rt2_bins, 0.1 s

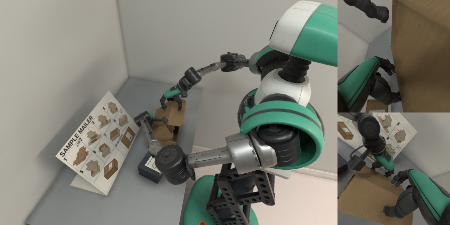R 421 -62 215, -8 -3 -100, 99 14 -8, 62, tips 15 8 124, 24 85 125, 6 85 125, -10 40 66, -21 39 59. L 531 -3 77, 6 -6 -100, -38 92 -8, 52, tips 15 -13 124, 23 -80 125, 6 -80 125, -10 -40 66, -21 -40 59. Base. Camera 157 614 878, 28 -67 -69, -92 -40 2

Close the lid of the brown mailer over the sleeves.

0 127 127 127 128 126 128 89 128 128 128 128 128 128 128 128 128 128 128 128 128 128 128 128 128 128 128 128 128 117 128 128 128 128 128 128 128 128 128 128 128 128 128 128 128 128 128 128
